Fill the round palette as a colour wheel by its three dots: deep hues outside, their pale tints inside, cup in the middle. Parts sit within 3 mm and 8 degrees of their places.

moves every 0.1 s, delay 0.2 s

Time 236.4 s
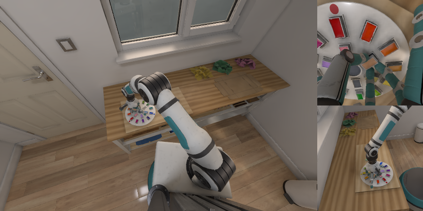C558 R447713374500600500522500598019t500482646i606465635m510514647r490514646l394466636e496580318

hold
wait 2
Rt500501500r500499500l498499499
Rt500501500m500499500r500499500l499500500
Rt500499500m500501500r500501500
Rm501501500r499501500
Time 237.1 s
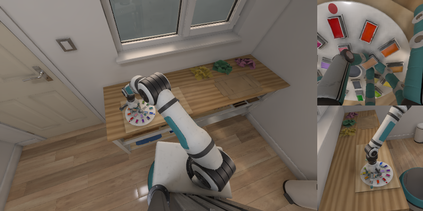C558 R447713374500600500522500597020t500482646i606465635m510514647r490514647l394466635e496581318

Rt500498500m501501500l501500501
Rt500498500m501502500r499502500
R501498499t500497500i501500499m502503500r498503500l499499499
R501496499t500498500i504499497l496499496
R501491499i505498495r498502500l494498495
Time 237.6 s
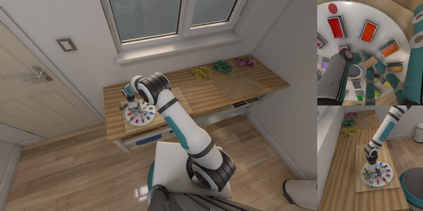C558 R447713374500600500522500597024t500479646i606465635m511516647r489516647l395466636e496581318

R502486500i505498495l494498495
R509483504i504499497
R518483509500501500500l498499498
R529489515500503500500i502500499
R538496520500503500500
